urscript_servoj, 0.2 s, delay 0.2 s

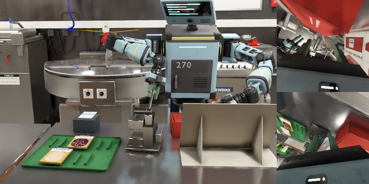R joints 121 48 -119 127 62 -75 49, 451 -240 1027, 45 -16 -88, -49 78 -39, 33. L joints 97 30 -115 66 1 48 87, 572 73 988, 5 -92 -39, 96 14 -22, 74. Torso joints 500. Base. Camera 2194 -175 1493, -97 -8 -24, -8 100 -1
servoj([2.1120, 0.8360, -2.0756, 2.2118, 1.0869, -1.3158, 0.8481]) # right
rq_move(179) # right
servoj([1.6910, 0.5246, -2.0148, 1.1433, 0.0184, 0.8316, 1.5255]) # left
rq_move(84) # left
set_torso([0.500])
set_base([0.000, 0.000, 0.0000])

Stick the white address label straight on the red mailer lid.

servoj([2.1358, 1.1680, -2.1593, 2.2714, 0.8487, -1.2181, 0.4435]) # right
rq_move(163) # right
servoj([1.8943, 0.4829, -2.1433, 1.2536, -0.1163, 0.7556, 1.6182]) # left
rq_move(189) # left
set_base([0.000, 0.000, -0.0001])
